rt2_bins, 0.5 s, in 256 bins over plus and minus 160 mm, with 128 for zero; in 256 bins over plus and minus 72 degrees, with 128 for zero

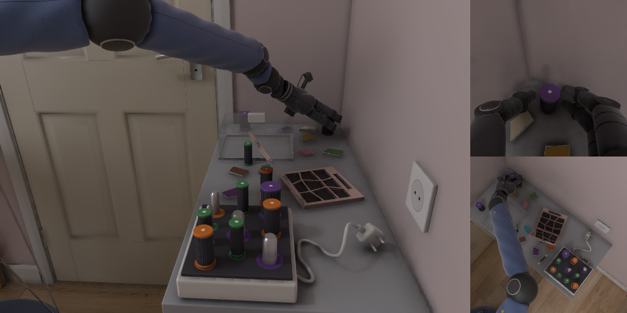R 1104 327 50, 74 34 -57, 42 -91 0, 45, tips 0 -34 177, 15 33 178, -15 33 178. Base. Camera 833 -799 441, -2 91 -41, 100 0 -3

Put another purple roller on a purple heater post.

0 128 128 128 128 128 128 226 128 134 128 128 121 128 128 123 128 128 128 128
